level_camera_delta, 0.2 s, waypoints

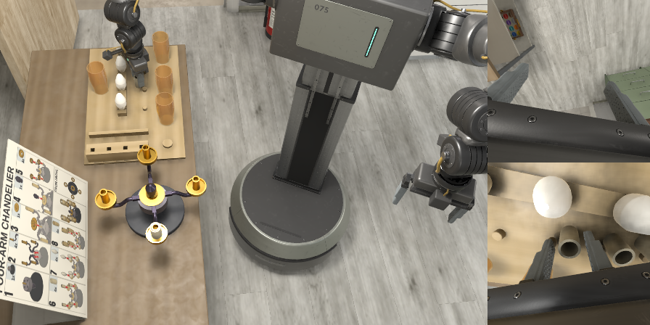R -281 1321 1153, 0 100 0, -51 0 86, 43. L 447 925 480, 0 100 0, 94 0 -34, 110. Base. Camera 1369, 5 85 53, 100 -6 0

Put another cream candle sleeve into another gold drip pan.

R501500500500500500478 L500500500 B500500500
